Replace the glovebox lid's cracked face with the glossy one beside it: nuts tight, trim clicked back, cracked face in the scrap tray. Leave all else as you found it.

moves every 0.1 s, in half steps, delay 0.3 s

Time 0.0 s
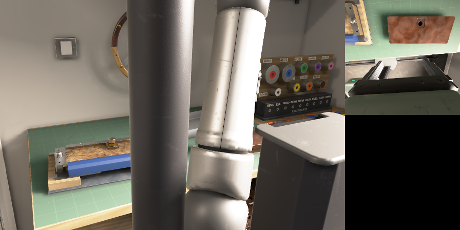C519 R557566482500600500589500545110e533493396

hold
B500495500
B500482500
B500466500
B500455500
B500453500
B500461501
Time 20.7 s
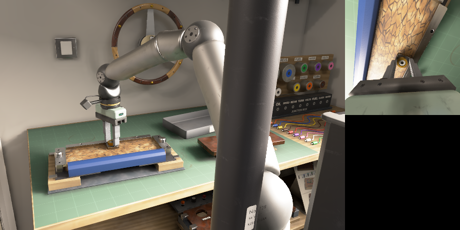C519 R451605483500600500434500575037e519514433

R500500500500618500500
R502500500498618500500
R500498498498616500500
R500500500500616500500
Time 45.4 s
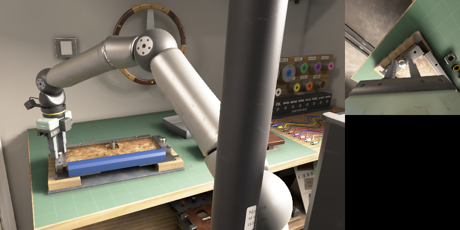C519 R414605460500600500534500594032e492519422

R500500500500618500500
R500500500500616500500
R500500500500616500500
R500500500500618500500
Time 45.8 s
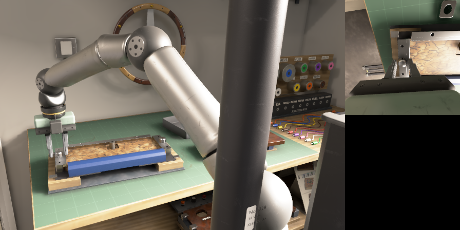C519 R414605460500600500595500532032e488517417

R500500500500618500500
R500500500500616500500
R500500500500608500468e487500485
R500500500500566500500
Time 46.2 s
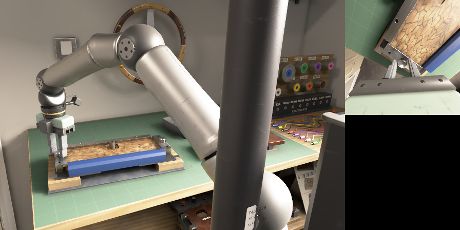C519 R414605460500600500584500446032e484516411

R502500500500512500500
R502500500500450500500
R502500500500404500500
R502500500500386500500
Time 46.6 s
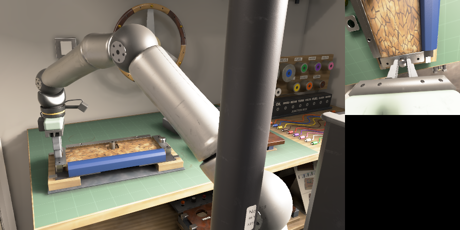C519 R414605460500600500526500403022e481516407

R502500500500382500500
R500500502500382500500
R500500502500382500500
R500500502500384500500
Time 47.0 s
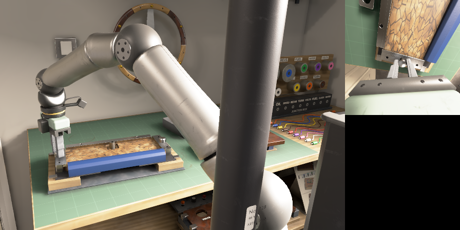C519 R414605459500600500576500435022e484516411

R500500502500384500500
R500500502500382500500
R500500502500382500500
R500500502500382500500e520510529
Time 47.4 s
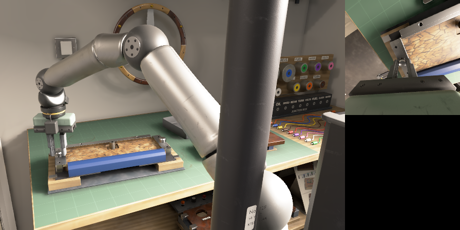C519 R414605459500600500598500518022e487517416

R500500502500382500500
R500500502500384500500
R498500500500384502500
R498500500500384502500
